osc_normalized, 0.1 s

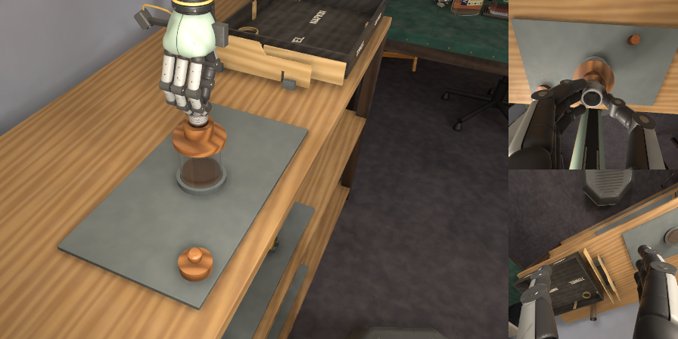R 450 -181 360, 0 0 -100, 0 100 0, 126, tips 0 -75 145, 23 74 147, 0 74 147, -23 74 147. L 508 238 185, -1 3 -100, 34 -94 -3, 31, tips 0 23 145, 23 -18 146, 0 -26 148, -23 -18 146. Base. Camera 6 613 576, 53 -54 -66, -70 -71 3

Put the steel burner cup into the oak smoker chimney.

[0.000, 0.000, 0.000, 0.000, 0.000, 0.000, -1.00, 0.000, 0.000, 0.000, 0.000, 0.000, 0.000, 0.000, 0.000, 0.000, 0.000, 0.000, 0.000, 0.001, 0.000, -0.024, 0.000, 0.000, 0.000, 0.74, 0.000, 0.000, 0.000, 0.000, 0.000, 0.000, 0.000, 0.000, 0.000, 0.000, 0.000, 0.000, 0.000, 0.000, 0.000]
